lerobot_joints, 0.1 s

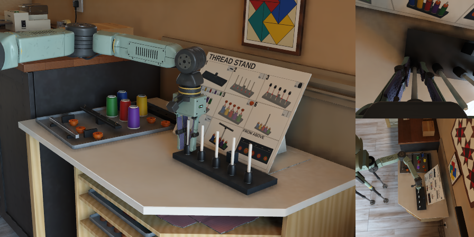R joints -17 90 94 91 90 86 101, 714 -264 50, 0 0 -100, 8 -100 0, 22. Torso joints 604. Base. Camera -231 -1182 538, 67 68 -30, 72 -69 2
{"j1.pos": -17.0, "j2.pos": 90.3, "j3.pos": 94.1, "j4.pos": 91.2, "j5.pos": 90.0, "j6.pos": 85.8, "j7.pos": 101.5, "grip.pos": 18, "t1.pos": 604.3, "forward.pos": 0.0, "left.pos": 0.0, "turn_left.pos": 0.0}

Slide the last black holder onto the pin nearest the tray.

{"j1.pos": -17.0, "j2.pos": 90.3, "j3.pos": 94.2, "j4.pos": 91.1, "j5.pos": 90.0, "j6.pos": 85.8, "j7.pos": 101.5, "grip.pos": 0, "t1.pos": 604.1, "forward.pos": 0.1, "left.pos": 0.0, "turn_left.pos": 0.0}
